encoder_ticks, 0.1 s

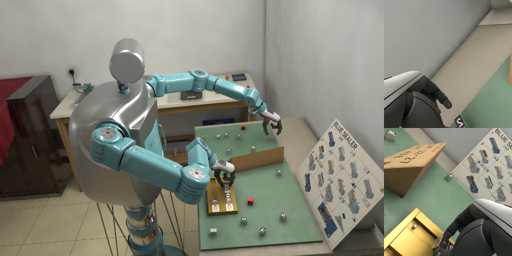R joints 74 16 -101 113 28 -87 96, 410 2 44, 1 -1 -100, 99 12 1, 8, tips 17 31 123, 16 62 125, 7 45 63. L joints 80 50 -94 65 73 -37 24, 629 396 58, 0 0 -100, -100 1 0, 22, tips 15 -21 124, 15 -73 125, 6 -44 74. Torso joints 355. Base. Camera 498 -1062 912, -17 86 -48, 99 14 -10
2896,2234,900,3334,2362,1057,3143,8,17,31,123,16,62,125,7,45,63,2964,2619,982,2786,2875,1626,2322,22,15,-21,124,15,-73,125,6,-44,74,355,0,0,2048

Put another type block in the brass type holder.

2895,2236,900,3337,2361,1057,3144,0,18,48,118,19,46,119,7,44,64,2964,2619,982,2788,2873,1625,2325,22,15,-21,124,15,-72,125,6,-44,74,355,0,0,2048
